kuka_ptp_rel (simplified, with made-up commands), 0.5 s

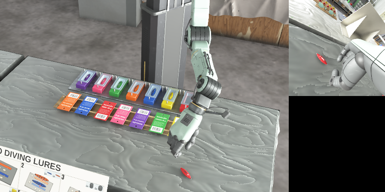R joints 35 15 79 -31 -68 48, 513 -408 61, -4 -6 -100, 20 -98 5, 16, tips 22 32 129, 23 81 130, 8 52 90, -14 48 80. Torso joints 785. Base. Camera 1232 -1118 1113, -63 46 -62, 58 82 2

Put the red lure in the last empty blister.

PTP_REL {A1 -1.88, A2 10.62, A3 -22.02, A4 -6.64, A5 2.25, A6 21.46}
